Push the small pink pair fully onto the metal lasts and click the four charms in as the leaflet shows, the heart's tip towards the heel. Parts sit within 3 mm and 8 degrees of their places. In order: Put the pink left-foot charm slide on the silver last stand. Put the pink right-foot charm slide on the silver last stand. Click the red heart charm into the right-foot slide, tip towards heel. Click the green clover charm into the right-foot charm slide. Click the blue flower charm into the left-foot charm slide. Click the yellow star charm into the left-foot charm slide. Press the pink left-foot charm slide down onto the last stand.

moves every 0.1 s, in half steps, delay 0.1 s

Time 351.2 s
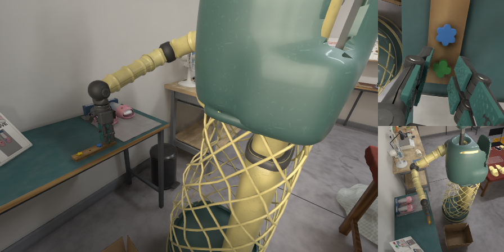C527 R408615435500600500430500571031e470524531

hold
hold
R500500500500500500496
hold
R500502500
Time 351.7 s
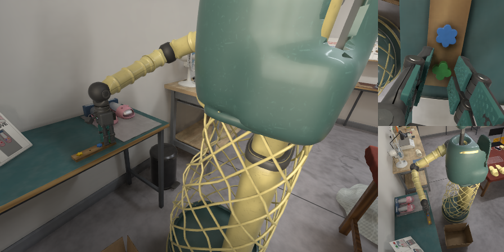C527 R408616435500600500430500571028e470524531

hold
R500500500500500500473
hold
hold
hold
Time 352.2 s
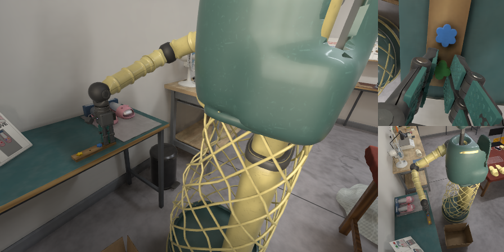C527 R408616435500600500430500571019e470524531

hold
hold
R498478501500500507500
R494458512501498516500
R476448543501496533500e527470557
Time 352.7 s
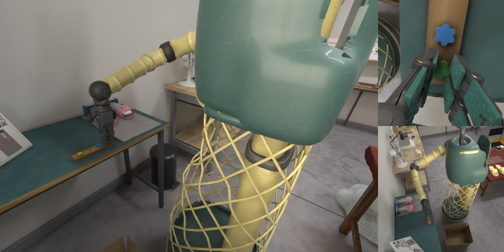C527 R407612436494600501430496571019e470521534

R462452575500494546500
R452458596498492547500
R447466607500492539500
R446472608503490522500e547466565
R447474607505490507500e530456547
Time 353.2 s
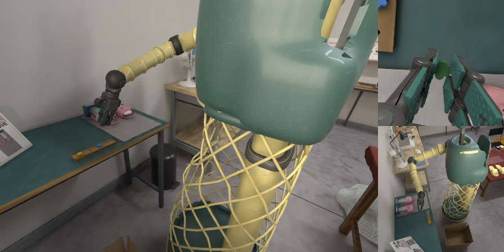C527 R394601461461592500430471565019e483512554

R448476608505490487500e510446529
R450478607504492471500e492446510
R454486599503494459500e477456491
R463494584503494454500e465472473
R476502553502496460500
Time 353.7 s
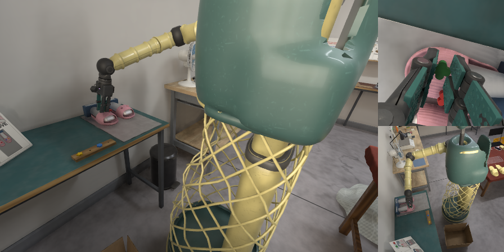C527 R382597488487599500420489559019e481500555

R490506524501498473500
R498506504503498486500
hold
hold
hold
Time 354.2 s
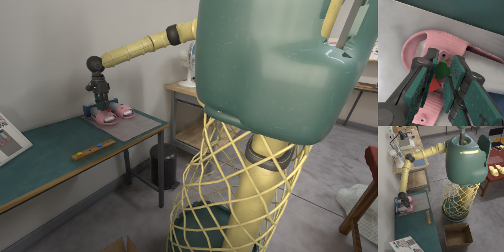C527 R381598491500600501419500558019e477500551

R494506492500502500500
R490510485500504500500
R490512485500504500500
R494510492
R499510496
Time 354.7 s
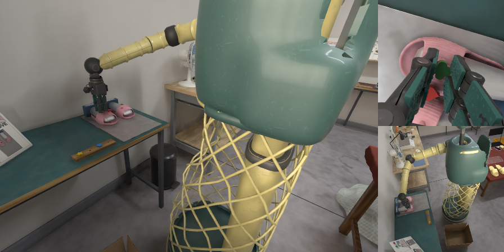C527 R379600489500600500420500560019e475502548

R500510500
R500510500
R500510500
R500514500
R500520500
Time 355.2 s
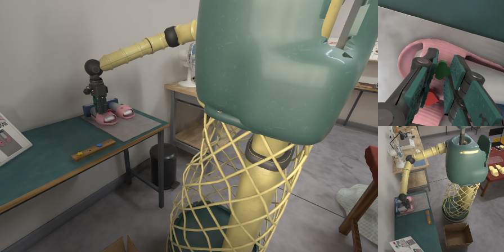C527 R379602489500600500420500560019e475503548

R500522500
hold
R502512499
R502504499
R502502499
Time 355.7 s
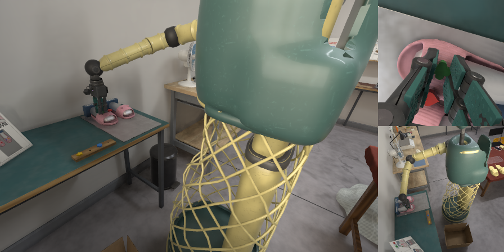C527 R379602489500600500420500560019e475503548

hold
hold
R502502499499500498512
hold
hold
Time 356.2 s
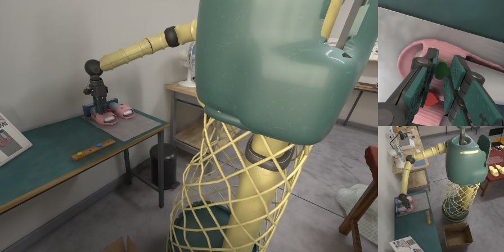C527 R379602489500600500420500560019e475503548

hold
hold
hold
hold
hold
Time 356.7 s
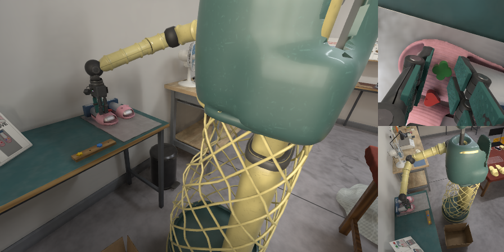C527 R379602488500600500420500560031e475503548

R501488497501500502500
R503468491501500504500
R511464466500500517500
R522482429500500539500e525496529
R533500400498498550500e527516525
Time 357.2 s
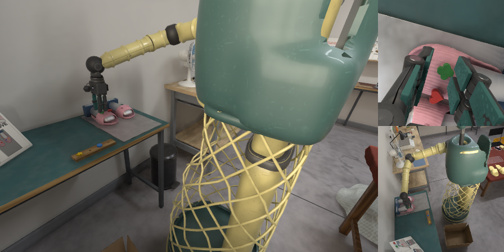C527 R381597481486599501421488560031e477500552

R538514386498498550500e518534509
R537522385497498538500e503548486
R539528383e483548465
R542528384499498496500e461534444
R542528384501498477500e445524424
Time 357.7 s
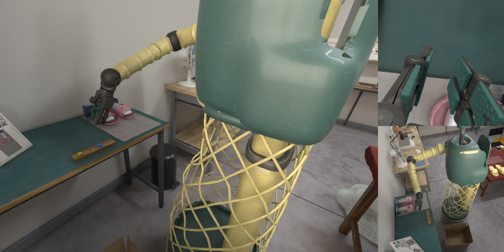C527 R392603450462593499425470559031e475510546

R540528390501498463500e440518413
R539532395502498453500e441522404
R532528420502498457500e454522415
R521524449502498467500e472522439
R513516477501500480500
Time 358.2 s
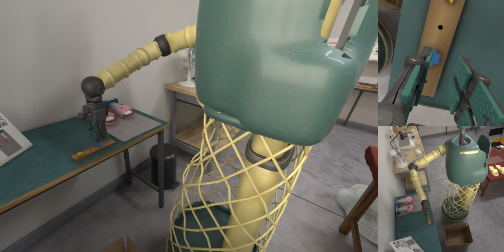C527 R401610427496600500418497557031e462516524

R504508492
R500500500499500498500
R500500500
hold
hold
hold
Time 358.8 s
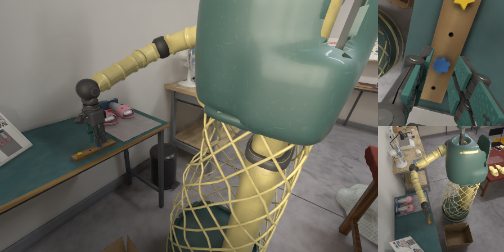C527 R401611426500600500418500558031e462517523

R499500503
hold
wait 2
R502512499
R502522499
R500524500500502500500
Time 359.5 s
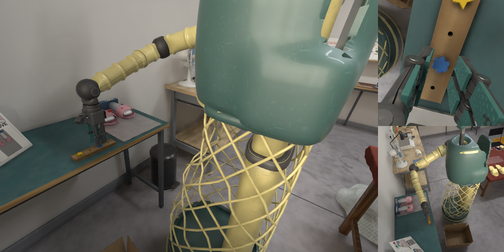C527 R401613426500600500418500558031e462518522

R500520500
hold
hold
R500500500500500500496
hold
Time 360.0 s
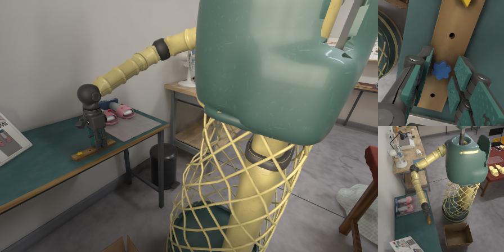C527 R401616426500600500419500558031e462519522

R500502500500500500473
hold
hold
hold
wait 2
R499476506502498506500
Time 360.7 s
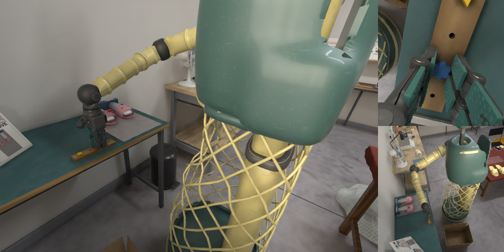C527 R401617426500600500419500558022e462519522

R498454518502494513500
R496448554501492523500
R496458593503490532500e545462593
R493468614502486535500
R492476619504484534500
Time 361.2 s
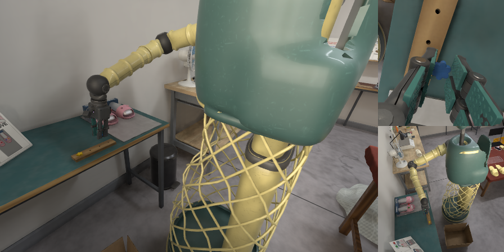C527 R400606440480598501417482552022e470509540

R494480621508482529500
R494482618509480523500e568464584
R495484620509478513500e563460573
R496484622509478503500e552446561
R496484622509478489500e541436549
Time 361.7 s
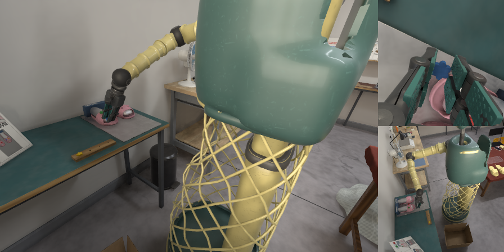C527 R399601473460592502414462534022e487497562

R495482620507480478500e529432536
R495482620505482472500e524436527
R497484619505484468500e518450519
R499490612502488467500e514468513
R497494602502490467500e506484505
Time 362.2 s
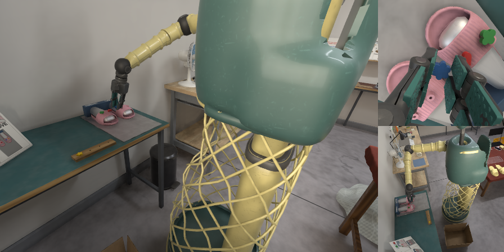C527 R398597505480598501403480516022e494483569

R498504572501490470500e490500492
R500512539500492476500e480508485
R501510512500496486500
hold
hold
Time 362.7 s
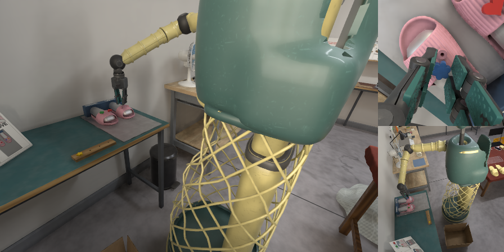C527 R398598519500600499401500510022e492483568

hold
R499506488
R500510478500498500500
R501512480
R499510488
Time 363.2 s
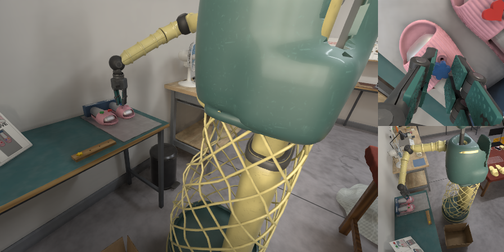C527 R398599516500600500400500509022e491484567

R501510494
R502508499
R500510500
R499510498
R499514498
